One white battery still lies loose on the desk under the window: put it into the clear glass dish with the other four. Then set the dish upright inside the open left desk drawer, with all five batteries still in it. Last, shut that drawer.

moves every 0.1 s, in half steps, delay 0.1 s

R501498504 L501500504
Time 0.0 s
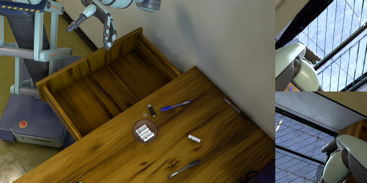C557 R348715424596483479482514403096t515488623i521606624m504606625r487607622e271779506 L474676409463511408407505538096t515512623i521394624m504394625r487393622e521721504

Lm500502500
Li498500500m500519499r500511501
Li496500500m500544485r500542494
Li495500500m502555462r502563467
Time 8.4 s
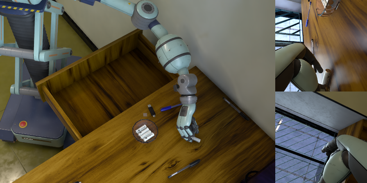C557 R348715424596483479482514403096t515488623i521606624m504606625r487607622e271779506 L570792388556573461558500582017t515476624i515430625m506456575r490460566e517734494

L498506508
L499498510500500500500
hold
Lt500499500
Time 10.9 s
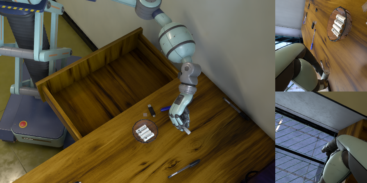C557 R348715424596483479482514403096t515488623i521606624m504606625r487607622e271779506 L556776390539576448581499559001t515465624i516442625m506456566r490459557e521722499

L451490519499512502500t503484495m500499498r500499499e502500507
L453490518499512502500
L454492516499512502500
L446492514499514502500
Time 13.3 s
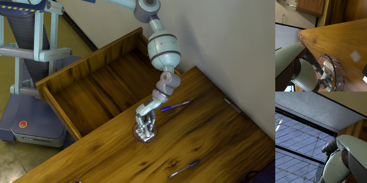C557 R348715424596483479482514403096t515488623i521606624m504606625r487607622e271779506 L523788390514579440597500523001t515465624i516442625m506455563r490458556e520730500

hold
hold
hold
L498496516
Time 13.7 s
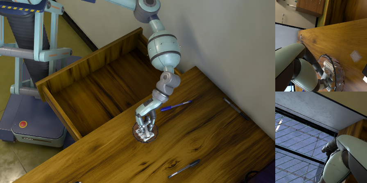C557 R348715424596483479482514403096t515488623i521606624m504606625r487607622e271779506 L523788390514579440597500523001t515465624i516442625m506455563r490458556e520730500

hold
hold
hold
Lt504484494m500500499r500499499
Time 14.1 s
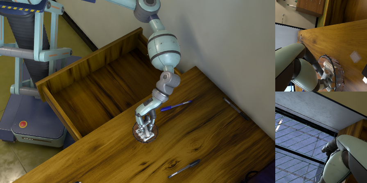C557 R348715424596483479482514403096t515488623i521606624m504606625r487607622e271779506 L523788391514579440597500523001t515465624i516442625m506455563r490458556e520730500

Lt502492497i501508497
L498498514t499500500i500501500m500500501r500501500
L498500514t500501500i500499500m500500501r500501501
hold
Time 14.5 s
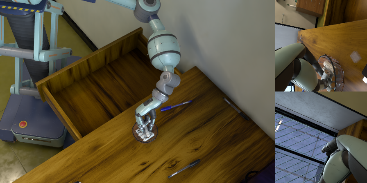C557 R348715424596483479482514403096t515488623i521606624m504606625r487607622e271779506 L523788391514579440597500523002t515466624i516441625m506455563r490457556e520730500

Lt501500500i500499500
Lt501501500i500499500
L498488514t501505500i500495500
L496470513502500499500t500508500i499492500m500501505r500501504
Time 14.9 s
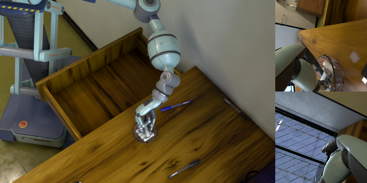C557 R348715424596483479482514403096t515488623i521606624m504606625r487607622e271779506 L523788391514579440597500523005t515467624i516440625m506455564r490458557e520730500

L492452514508504494500t500506500i499494500m500500504r500502506e501476488
L486444519517506490500m500501506r500502506e501476475
L503362476495506476500m500499504r500501505e502424471
L490406493501504490500m500500502r500500504e501436475
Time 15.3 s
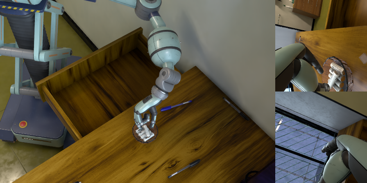C557 R348715424596483479482514403096t515488623i521606624m504606625r487607622e271779506 L522781391516582445598494520015t515474624i516433625m506456568r490460562e520725499

L485526554525500499500m500500502
Lt500499500m500500502
hold
Lm500500502
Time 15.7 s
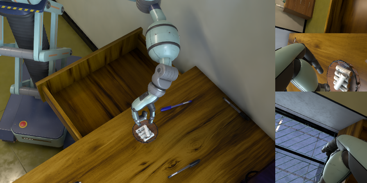C557 R347715424596483479482514403096t515488623i521606624m504606625r487607622e271779506 L521775391520585452598486517015t515474624i515432625m507456572r490460566e521713496

hold
hold
Lm500501501
L501500519
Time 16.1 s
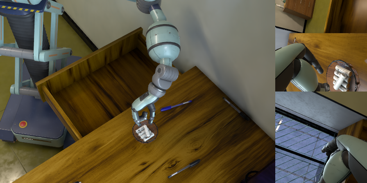C557 R347715424596483479482514403096t515488623i521606624m504606625r487607622e271779506 L521775391520585452598487517014t515473624i515432625m507456574r490460566e521713496

hold
hold
hold
hold
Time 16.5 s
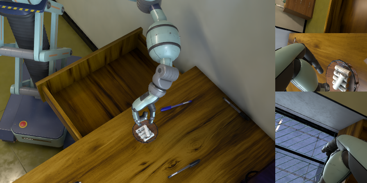C557 R347715424596483479482514403096t515488623i521606624m504606625r487607622e271779506 L521775392520585452598487517014t515473624i515432625m507457574r490460566e521713496

hold
Lt500504501i500494501m499500504r500500501
Lt499516502i500482502m499498519r500502513
Lt500529501i502471501m498478542r498489539
Lt500532498i503471497m497445544r497453553
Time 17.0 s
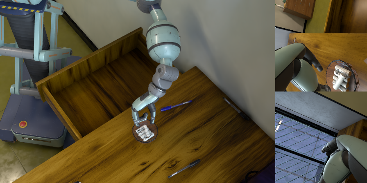C557 R348715424596483479482514403096t515488623i521606624m504606625r487607622e271779506 L521775392520585452598487517030t515483626i515420627m506457588r490462575e521713496

Lt500524497i505480497m499447529r497436539
Lm500464508r500452516
Lm501482500r501474500
Lr500489498
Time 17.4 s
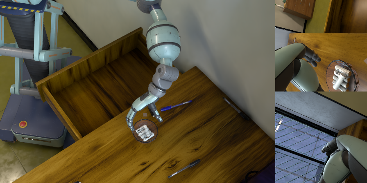C557 R348715424596483479482514403096t515488623i521606624m504606625r487607622e271779506 L521775392520585452598487517096t515512623i520395624m504401626r488401623e521713496

hold
Lm500499500
Lt500494502i500504502m500501500r500501500
L497498518502502499500t500490502i500510502m500505500r500505500
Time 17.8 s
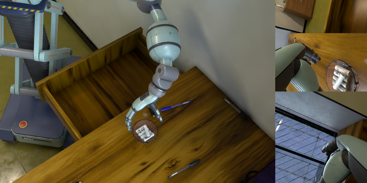C557 R348715424596483479482514403096t515488623i521606624m504606625r487607622e271779506 L521775392520585452598487517096t515512623i521394624m504394625r487393621e521713496

L497498518505502497500t500488501i500512501m500508500r500508500
L496500515509504492500t500488500i500512500m500510500r500510500
L492502512513506489500t500490500i500509500m500510500r500510500
L489504509516506488500t500490500i500509500m500510500r500511500
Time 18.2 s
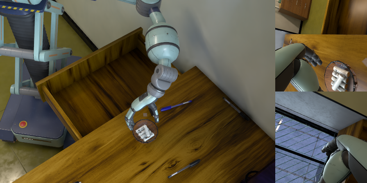C557 R348715424596483479482514403096t515488623i521606624m504606625r487607622e271779506 L520775392522587456597482513076t515497625i521409625m504403625r487403621e520717495

L489504509518506487500t500490500i500510500m500511500r500511500
L490502507519506485500t500489500i500510500m500511500r500511500
L488502505519506485500t500490500i500510500m500511500r500511500
L488504505518508487500t500491500i500511500m500511500r500511500
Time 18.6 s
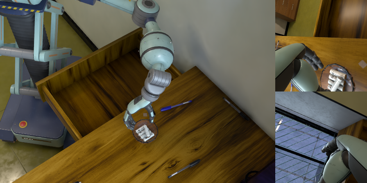C557 R348715424596483479482514403096t515488623i521606624m504606625r487607622e271779506 L518776393530590467595470505051t515485625i521421626m504417625r487417621e518726490

L490504507520508487500t500491500i500506500m500511500r500511500
L490504507521506485500t500498500i500506500r500505500
L488504505519506485500t500497500m500505500r500505500
L488504505518508487500t501498499i500503499m500501499r500503500
